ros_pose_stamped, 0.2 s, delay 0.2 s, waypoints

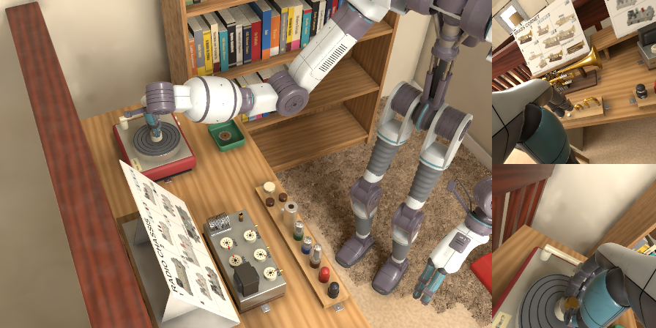R 643 -608 143, 1 -1 -100, -51 -86 0, 17, tips 20 37 153, 34 75 155, 8 74 155. L 556 356 213, 0 0 -100, -100 0 0, 119, tips 21 14 152, 30 -130 154, 6 -130 154. Base. Camera 1369 478 1404, -48 -45 -75, -68 73 0
right_pose: {position: {x: 0.6427, y: -0.6083, z: 0.1430}, orientation: {x: 0.964, y: -0.266, z: 0.004, w: 0.002}}
right_gripper: {position: 0.0166}
right_thumb: {thumb_x: 0.0198, thumb_y: 0.0372, thumb_z: 0.1534}
right_index: {index_x: 0.0342, index_y: 0.0748, index_z: 0.1550}
right_middle: {middle_x: 0.0083, middle_y: 0.0735, middle_z: 0.1546}
left_pose: {position: {x: 0.5555, y: 0.3562, z: 0.2126}, orientation: {x: -0.707, y: 0.707, z: 0.000, w: 0.002}}
left_gripper: {position: 0.1190}
left_thumb: {thumb_x: 0.0214, thumb_y: 0.0135, thumb_z: 0.1519}
left_index: {index_x: 0.0299, index_y: -0.1296, index_z: 0.1536}
left_middle: {middle_x: 0.0058, middle_y: -0.1301, middle_z: 0.1545}
base: {forward: 0.0000, left: 0.0000, turn_left: 0.000}

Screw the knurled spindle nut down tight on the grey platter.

right_pose: {position: {x: 0.6432, y: -0.6090, z: 0.1421}, orientation: {x: 0.995, y: -0.104, z: -0.001, w: 0.003}}
right_gripper: {position: 0.0253}
right_thumb: {thumb_x: 0.0208, thumb_y: 0.0318, thumb_z: 0.1528}
right_index: {index_x: 0.0342, index_y: 0.0802, index_z: 0.1543}
right_middle: {middle_x: 0.0083, middle_y: 0.0795, middle_z: 0.1542}
left_pose: {position: {x: 0.5564, y: 0.3558, z: 0.2123}, orientation: {x: -0.707, y: 0.707, z: 0.000, w: 0.000}}
left_middle: {middle_x: 0.0058, middle_y: -0.1300, middle_z: 0.1545}
base: {forward: -0.0003, left: 0.0000, turn_left: 0.000}
